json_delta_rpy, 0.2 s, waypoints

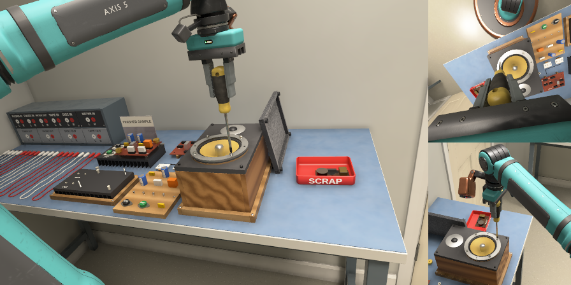R 347 -203 312, 0 -1 -100, 17 98 -1, 33. Camera -232 -413 476, 84 36 -42, 33 -93 -15

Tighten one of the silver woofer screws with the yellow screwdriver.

{"arm": {"position": {"x": 0.2, "y": -0.3, "z": 0.1}, "rotation": {"roll": 0.0, "pitch": 0.0, "yaw": 40.0}, "grip": 0.21}}
